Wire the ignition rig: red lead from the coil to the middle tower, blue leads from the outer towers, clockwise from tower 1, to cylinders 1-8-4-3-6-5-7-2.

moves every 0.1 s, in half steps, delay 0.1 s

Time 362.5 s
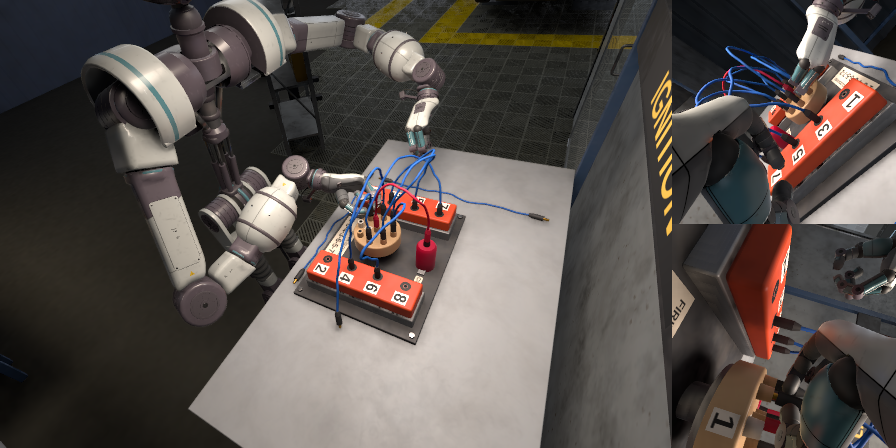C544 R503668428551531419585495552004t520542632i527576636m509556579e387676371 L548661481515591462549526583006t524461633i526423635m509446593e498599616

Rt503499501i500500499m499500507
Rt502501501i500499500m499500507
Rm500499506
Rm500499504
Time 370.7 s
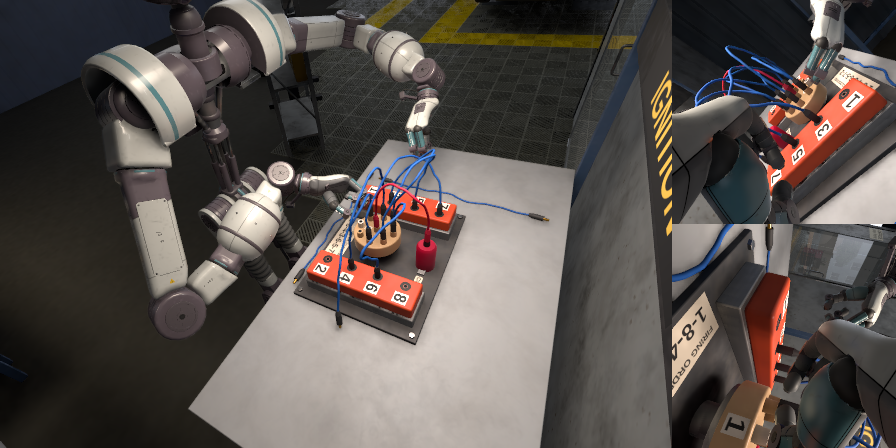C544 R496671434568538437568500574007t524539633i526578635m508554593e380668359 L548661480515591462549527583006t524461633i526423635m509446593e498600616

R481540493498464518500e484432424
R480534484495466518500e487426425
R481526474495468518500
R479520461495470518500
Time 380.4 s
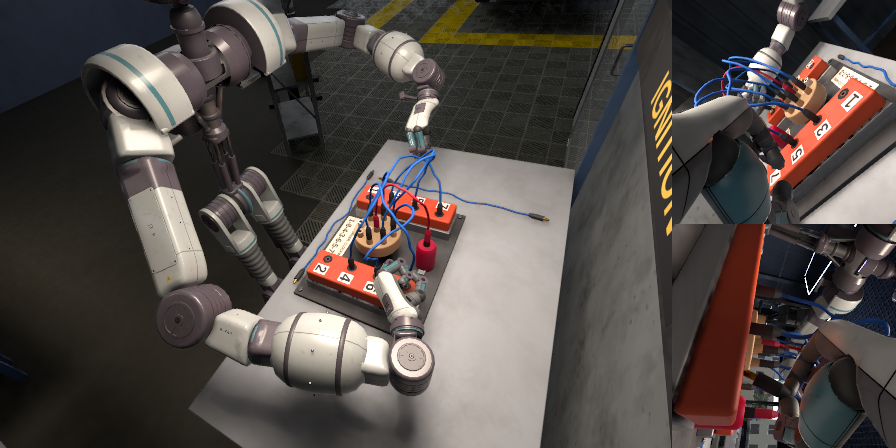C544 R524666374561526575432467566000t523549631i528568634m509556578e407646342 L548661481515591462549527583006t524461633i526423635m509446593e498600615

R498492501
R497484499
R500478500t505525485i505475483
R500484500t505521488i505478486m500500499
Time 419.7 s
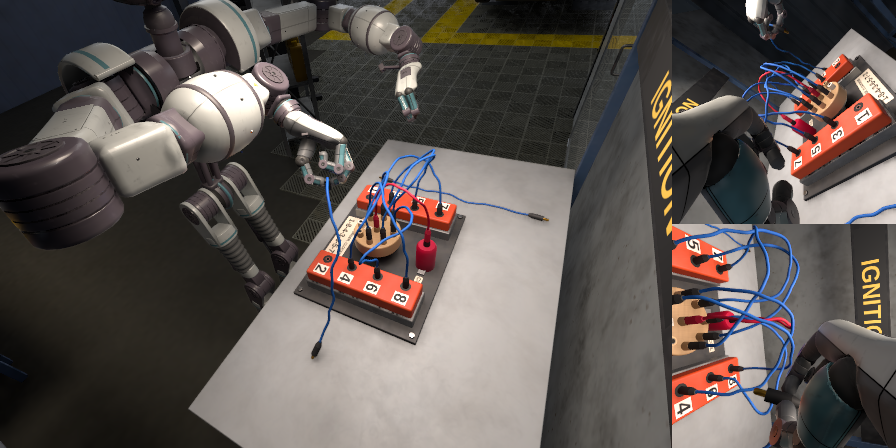C544 R481618401501571430600503504000t525543632i527572635m509556578e403556335 L544641502525590463529529591006t524461633i526423635m509446593e473586633

R527556537480466494500t505525486i505478487
R519556526483466492500t505527483i505476484e516522506
R513554516486464490500t505528482i505474483e492538491
R508556509487464487500e474546481
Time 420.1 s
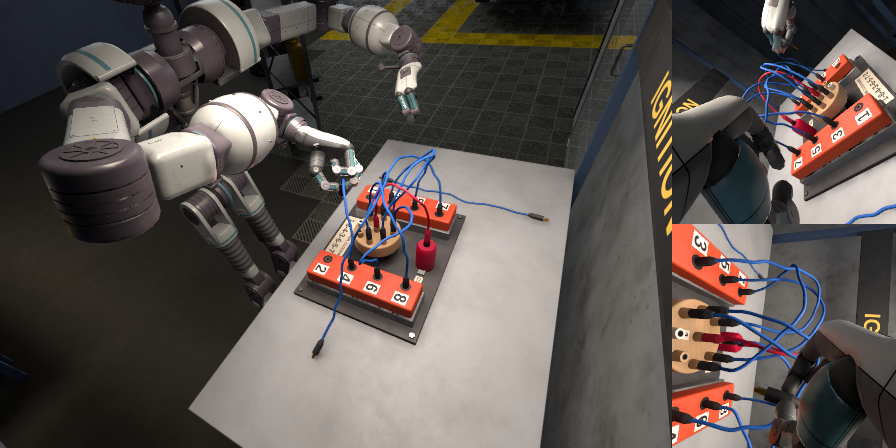C544 R488629408521559422596501527000t526544632i527572635m509556578e414561340 L544641502525590463529529591006t524461633i526423635m509446593e473586633

R508558505489464486500i506475483e466546477
R511552502489462486500e460532478
R509558503490462488500e459534477
R508556502490464485500e454534477
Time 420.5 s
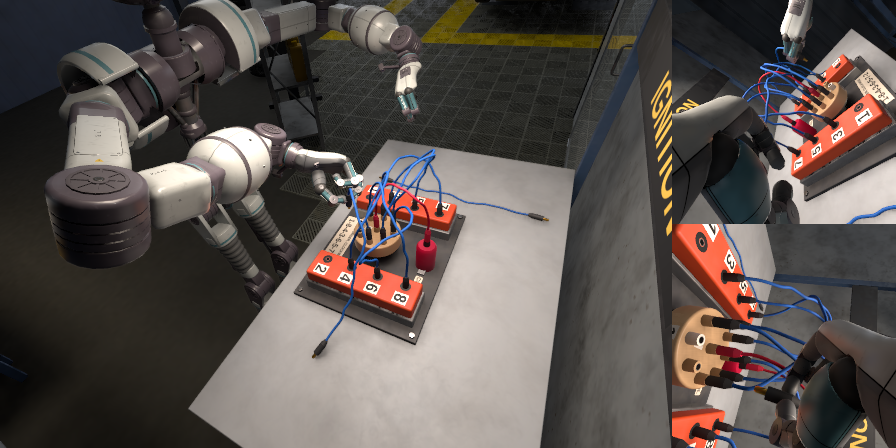C544 R491641410546549426586497551000t526544632i527572635m509556578e409570337 L544641502525590463529529591006t524461633i526423635m509446593e473586633

R510554501492466484500e454532477
R509552499493466485500e444542477
R507548500494468487500e439556475
R506538498497474488500e442552480
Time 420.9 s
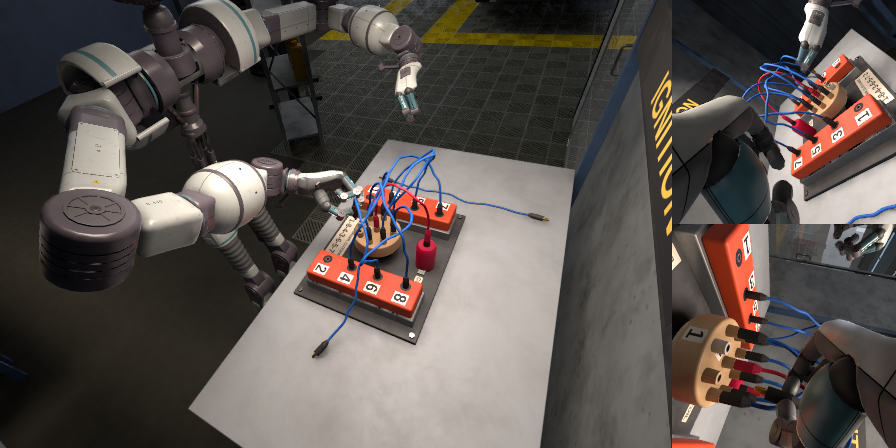C544 R494651412567539437570493571000t526544632i527572635m509556578e401577333 L544641502525590463529529591006t524461633i526423635m509446593e473586633

R505524497499484491500e461530487
R502510496e480508494
R501502497500498500500t504526484i505476485e491500497
Rt504523487i505479488m500500498
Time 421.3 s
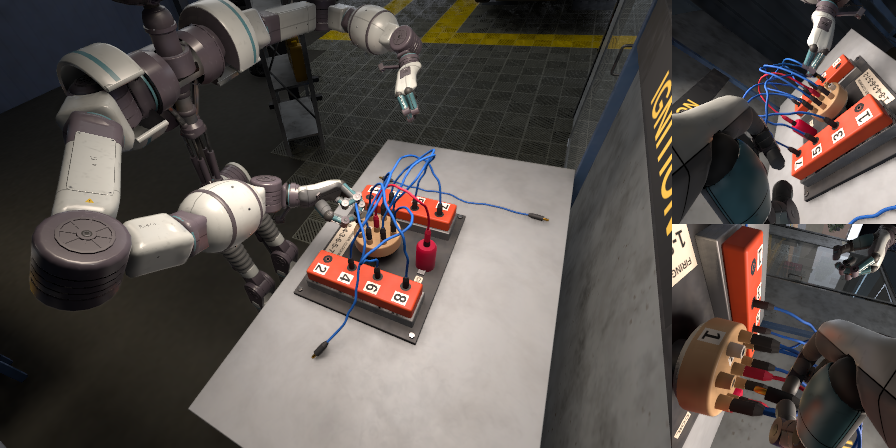C544 R495655412575534444563490577000t526544632i527572635m509556578e394584331 L544641502525590463529529591006t524461633i526423635m509446593e473586633

Rt503519489i504482490m500501497
Rt503515491i503486492
Rt502512493i502489494m500500499
Rm500500501
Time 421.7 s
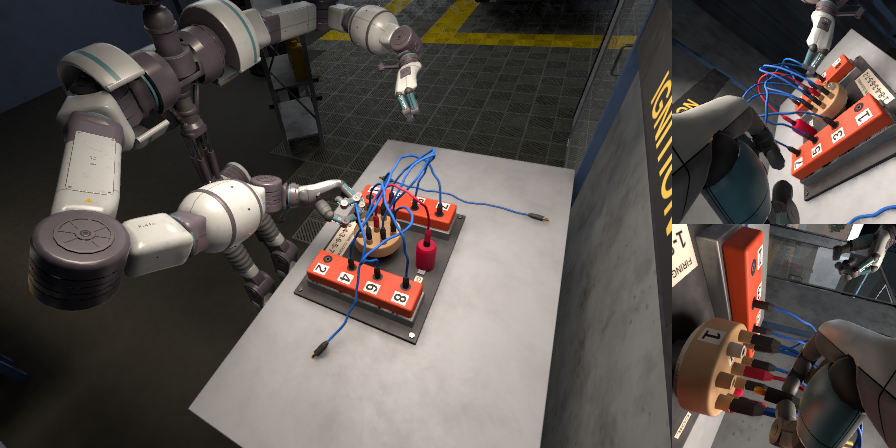C544 R495655412575535444563490577000t526544632i527572635m509557575e393584331 L544641502525590463529529591006t524461633i526423635m509446593e473586633

hold
R501506502498500501500t502513494m500499502
R504512502496500505500
R504520502496500505500
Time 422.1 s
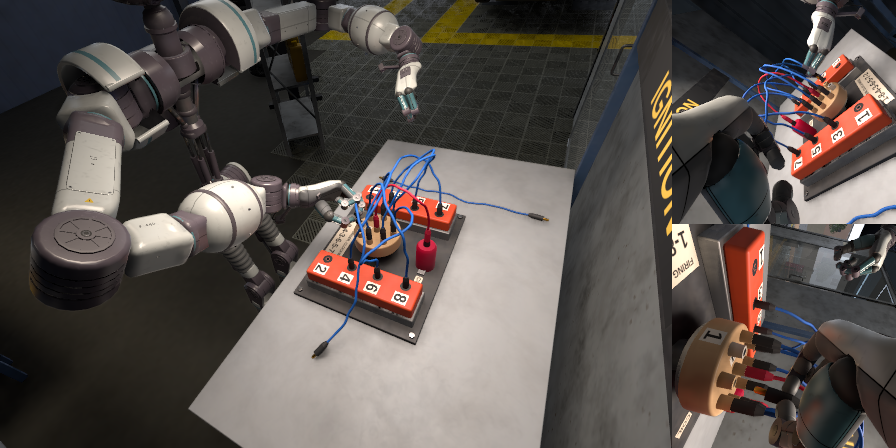C544 R495656412575535443563491577000t526544632i527572635m509556577e393585331 L544641502525590463529529591006t524461633i526423635m509446593e473586633

R502524503496500505500e505518504
R499526503e497528502
R501520502e488530500
R500516500e490524499
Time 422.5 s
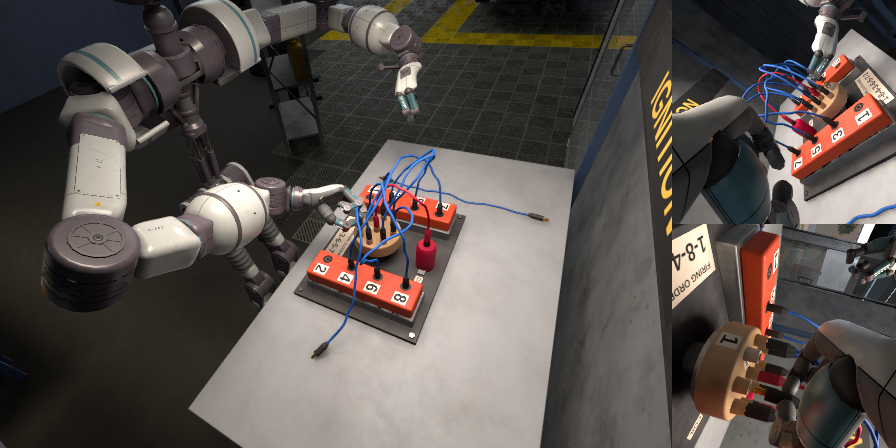C544 R496661413574536443563495578000t526543632i527572635m509556578e395588332 L544641502525590463529529591006t524461633i526423635m509446593e473586633

R500512500e494514499
R500510500
hold
R500502500t503516492i503485492m500500501
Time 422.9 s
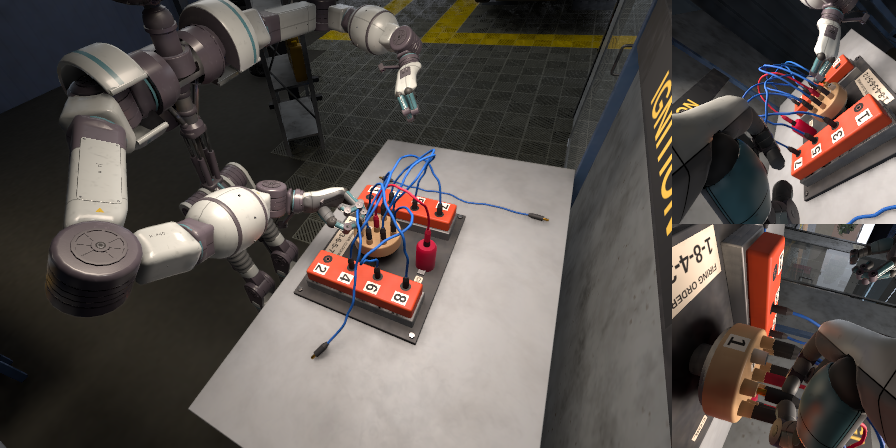C544 R496663412574536443563495578000t525544632i527572635m509556578e394591332 L544641502525590463529529591006t524461633i526423635m509446593e473586633

Rt503519490i503483490
Rt504522488i505479488
Rt504525485i503476484
R496508498502500499500t505527484i500472480
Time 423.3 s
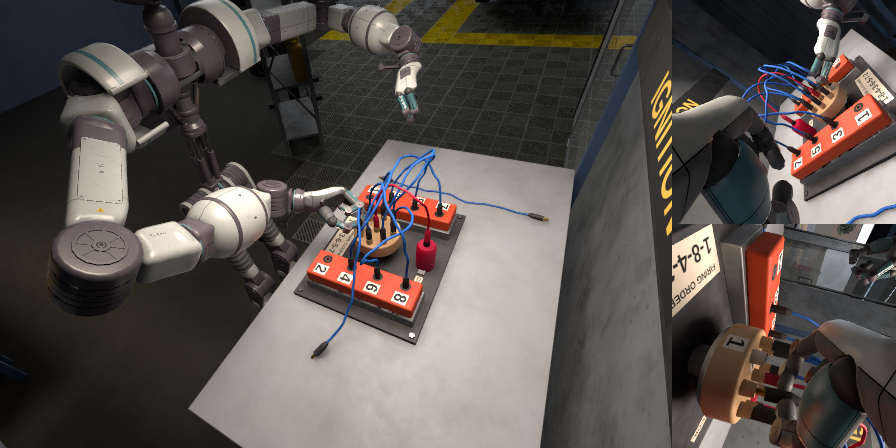C544 R496663413574536443563495578000t524544632i530573636m509556578e394591332 L544641502525590463529529591006t524461633i526423635m509446593e473586633

R498506497503500498500t506527483
R499510498503500498500t507527483i506474482
R499512498503500498500
R499516498505500497500
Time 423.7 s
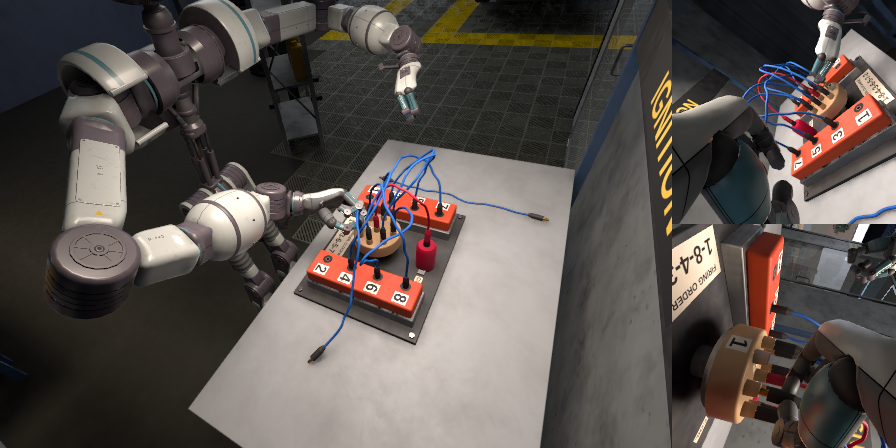C544 R495664412574536444563492577000t523545632i527572635m509556579e392593332 L544641502525590463529529591006t524461633i526423635m509446593e473586633

R498518497
R501516497
R501518497
R501522497
